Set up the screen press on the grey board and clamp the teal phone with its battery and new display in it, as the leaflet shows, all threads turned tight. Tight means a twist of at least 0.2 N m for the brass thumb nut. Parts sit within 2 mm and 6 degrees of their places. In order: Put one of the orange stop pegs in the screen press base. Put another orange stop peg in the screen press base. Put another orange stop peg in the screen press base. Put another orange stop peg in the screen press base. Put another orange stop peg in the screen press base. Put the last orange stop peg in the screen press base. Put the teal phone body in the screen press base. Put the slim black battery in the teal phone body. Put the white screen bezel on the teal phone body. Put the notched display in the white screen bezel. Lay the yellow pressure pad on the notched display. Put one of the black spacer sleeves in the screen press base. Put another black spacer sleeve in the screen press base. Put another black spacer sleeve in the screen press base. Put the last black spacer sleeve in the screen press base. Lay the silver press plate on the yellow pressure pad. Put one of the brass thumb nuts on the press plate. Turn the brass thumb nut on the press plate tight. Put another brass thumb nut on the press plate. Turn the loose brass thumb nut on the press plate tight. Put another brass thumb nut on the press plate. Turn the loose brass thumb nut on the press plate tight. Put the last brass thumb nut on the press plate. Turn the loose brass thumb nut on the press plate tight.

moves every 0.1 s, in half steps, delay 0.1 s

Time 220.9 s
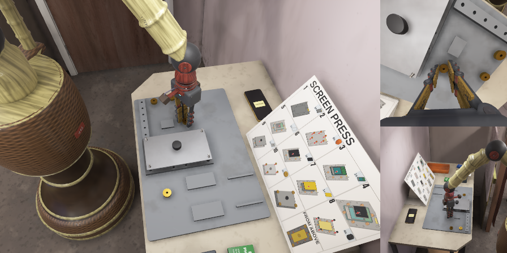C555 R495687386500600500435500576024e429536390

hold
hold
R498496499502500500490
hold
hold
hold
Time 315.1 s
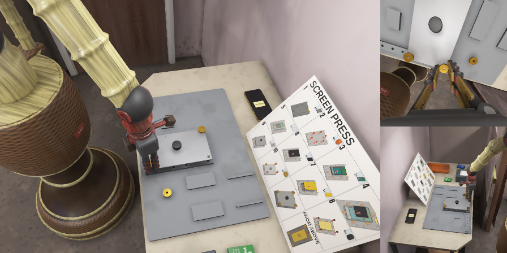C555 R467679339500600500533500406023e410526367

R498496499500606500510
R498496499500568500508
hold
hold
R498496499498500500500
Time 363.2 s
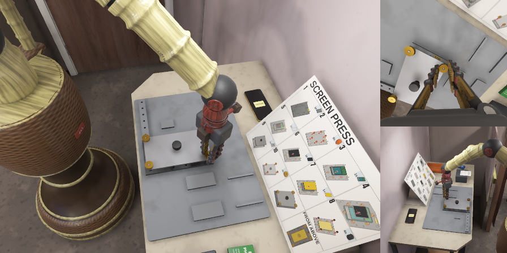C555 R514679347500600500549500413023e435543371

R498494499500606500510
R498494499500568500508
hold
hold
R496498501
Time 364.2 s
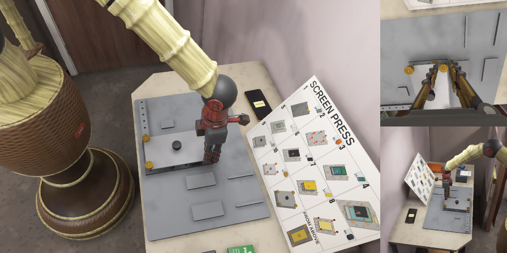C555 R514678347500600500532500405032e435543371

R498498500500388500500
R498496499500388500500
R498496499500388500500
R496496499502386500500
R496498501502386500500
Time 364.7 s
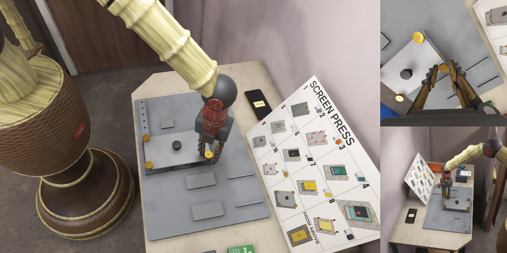C555 R514679347500600500598500479032e435543371

R498496499500388500500
R498496499500388500500
R498496500500388500500
R498496500500388500500
R498496499500388500500
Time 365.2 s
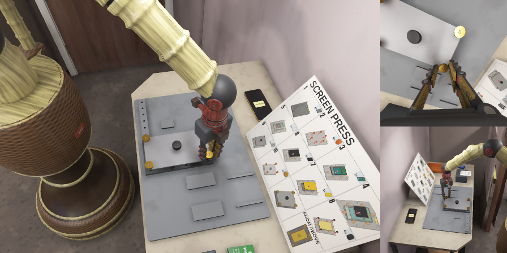C555 R513679347500600500569500573032e435543371

R498496499500388500500
R498498499500388500500
R498498500500386500500
R498498499500386500500
R498496499500388500500
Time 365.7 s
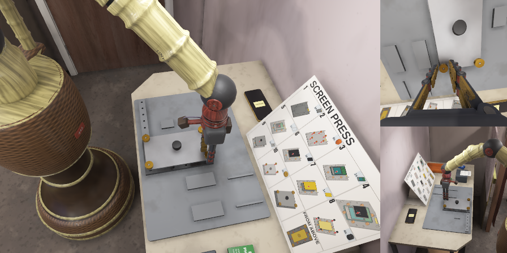C555 R514679347500600500473500596032e435543371

R498496499500388500500
R498496500500388500500
R498496500500388500500
R498496500500388500500
R498496499500386500500
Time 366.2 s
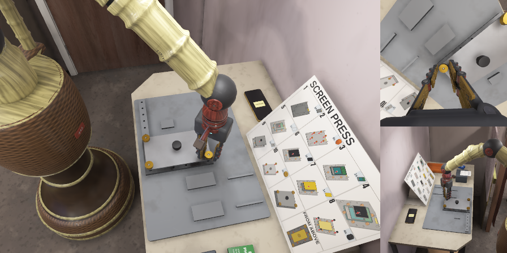C555 R514679347500600500404500527032e435543371

R498496499500386500500
R498498499500388500500
R498498500500388500489
R498496500500388500500
R498496499500394500500
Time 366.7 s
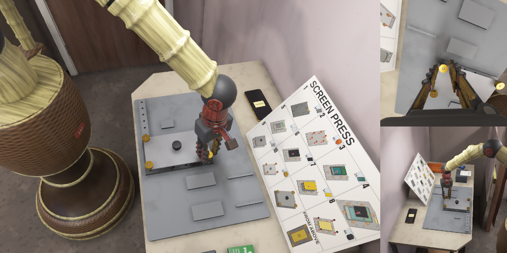C555 R514679347500600500427500431032e435543371

R498496499500432500500
hold
hold
hold
hold
R496496499500500500496
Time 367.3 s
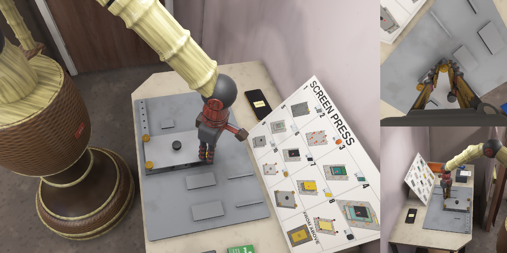C555 R514679347500600500451500413024e435543371

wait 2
R496496499500546500500
R496496499500592500500
R496496499500612500500
R496496499500614500500
R496496499500614500500
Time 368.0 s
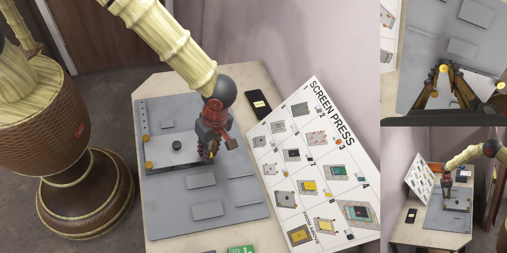C555 R514679347500600500406500467024e435543371

R496496499500614500500
R496496499500614500500
R496496499500614500500
R496496499500614500500
R496496501500614500500
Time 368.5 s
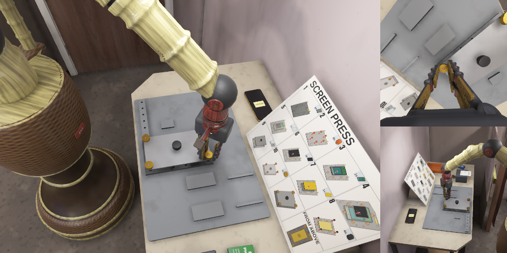C555 R514679347500600500423500564024e435543371

R496496501500616500500
R496496501500616500500
R496496501500614498500
R498496500500614498500
R498496500500614500500
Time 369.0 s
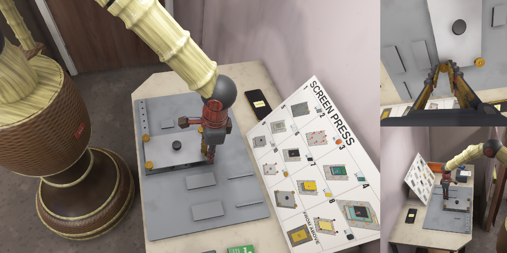C555 R513679347500600500515500599023e434543371

R498496500500614500500
R498496500500612500500
R498494500500612500500
R498494500500612500500
R498494500500614498500
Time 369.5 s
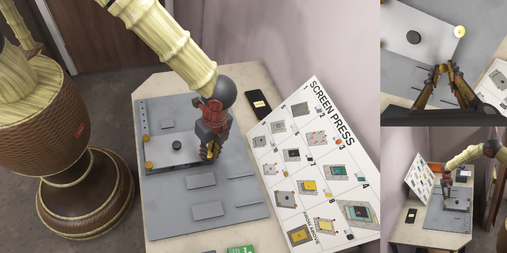C555 R513679347499600500593500538023e435543371

R498494500500614498500
R498494499500612500500
R498494499500612500500
R498494499500614500500
R498494499500614500500
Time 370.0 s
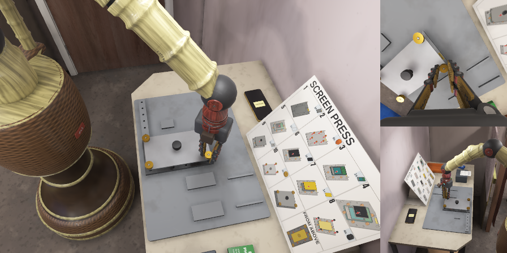C555 R513679347500600500580500440023e435543371

R498494499498612500500
R498494499498612500500
R498494499500606500510
R498494499500568498508
hold
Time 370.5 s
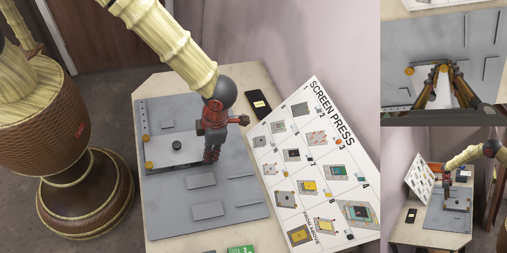C555 R514679347500600500502500400023e435543371

Re518502497
hold
R498496499500500500500
R496500499500492500500
R496498499500456500500
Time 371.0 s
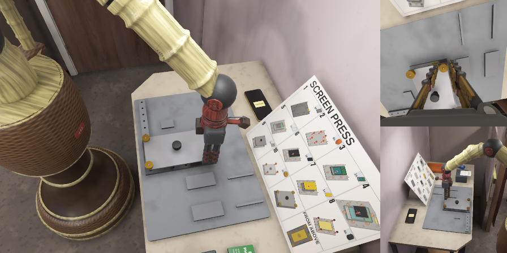C555 R514679347500600500503500400032e435543371

R498496500500416500500
R498496500500394500500
R498498500500390500500
R498498499500390502500
R498496499500390502500
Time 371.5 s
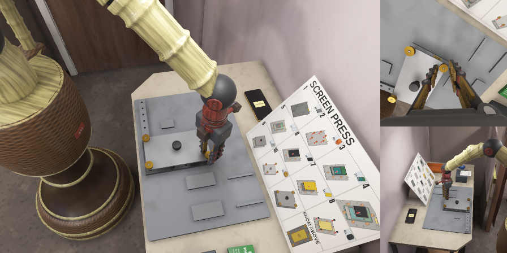C555 R514679347500600500580500440032e435543371

R498496499500390500500
R496496501502390500500
R496496501502388500500
R498496499500388500500
R498498499500390500500
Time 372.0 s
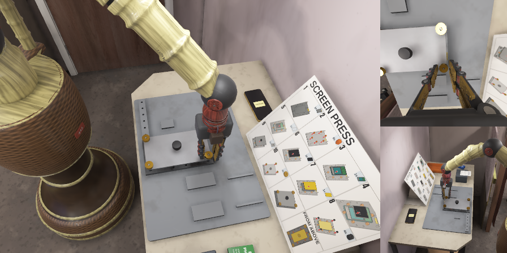C555 R513678347500600500593500536032e435543371

R498498499500390500500
R498496499500390500500
R498496499500390500500
R498496500500390500500
R498496500500390500500
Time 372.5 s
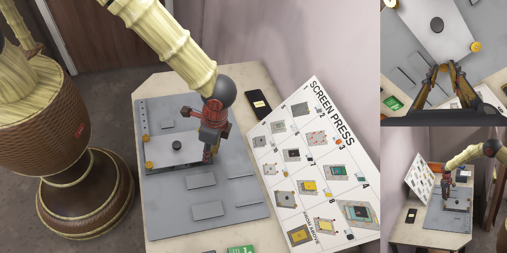C555 R513679347500600500520500598032e435543371

R498496499500390500500
R498496499500390500500
R498498499500390500500
R498498500500390500500
R498496500500390500500
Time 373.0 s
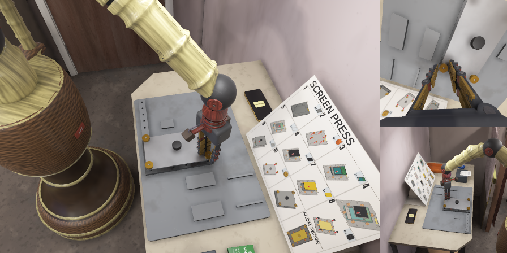C555 R513679347500600500428500569032e435543371

R498496500500390500500
R498496499500390500500
R498496499500390500485
R498496499500390500500
R498496499500396500500
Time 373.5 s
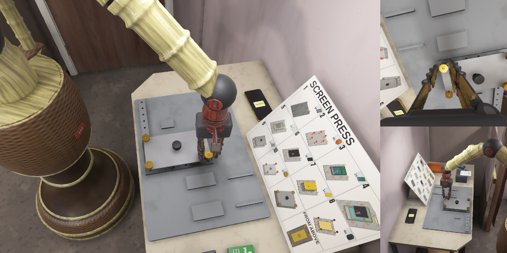C555 R514678347500600500403500476032e435543371

R498498500500434500500
R498498500500476500500
hold
R498496499
hold
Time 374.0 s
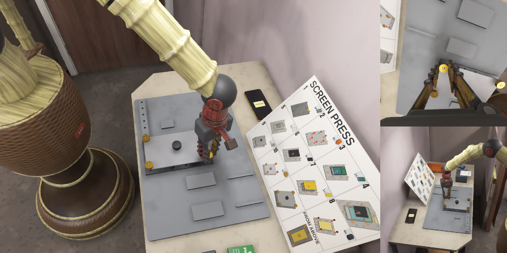C555 R514679347500600500414500449024e435543371

hold
R498496499500542500490
R498496499500586500500
R498496499500606500500
R498496499500606500500
R498496499500606500500
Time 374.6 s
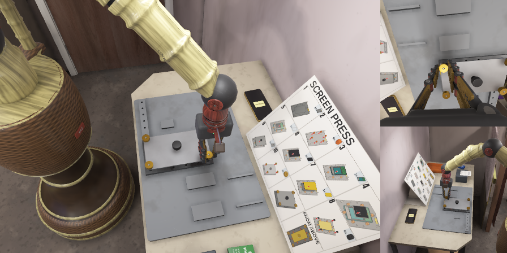C555 R514679347500600500400500506023e435543371

R498496499500606500500
R498496499500606498500
R498496499500606498500
R498496499500606500500
R498496499500606500500
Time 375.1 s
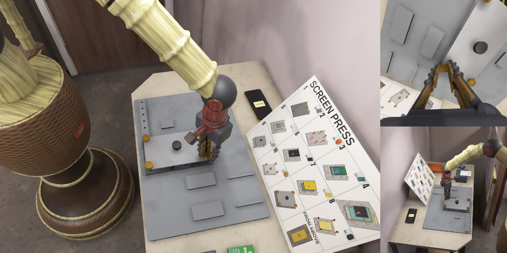C555 R514679347500600500448500586023e435543371

R498496499498606500500
R498496499498606500500
R498496499500606500500
R498496499500606498500
R498496499498606500500
